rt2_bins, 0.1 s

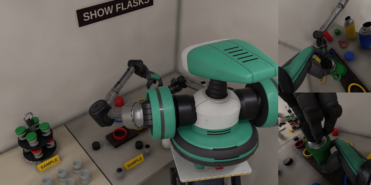R 482 146 95, -55 46 -70, 64 77 0, 52, tips 15 12 125, 24 78 125, 6 80 125, -10 43 56, -22 42 51. L 480 146 217, 0 1 -100, -38 92 1, 34, tips 15 -22 124, 24 -72 126, 6 -71 125, -10 -40 59, -21 -40 53. Base. Camera -726 345 1116, 80 -7 -60, -12 -99 -3

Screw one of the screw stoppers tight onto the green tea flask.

0 128 128 128 128 128 128 156 128 128 128 128 128 128 128 128 128 128 128 128 128 128 128 128 128 128 128 128 87 203 128 128 128 128 128 128 128 128 128 128 127 127 128 128 127 128 128 128
